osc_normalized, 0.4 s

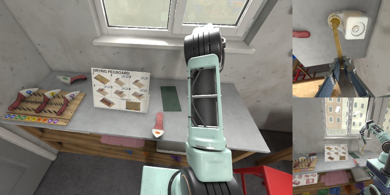R 674 -229 270, 6 -50 -86, 99 13 -1, 13. Base. Head 6 49. Camera -2 143 763, 66 7 -75, 10 -99 0

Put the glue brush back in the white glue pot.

[0.018, 0.029, -0.244, -0.011, 0.001, 0.011, 0.87, 0.000, 0.000, 0.000, 0.000, 0.000]
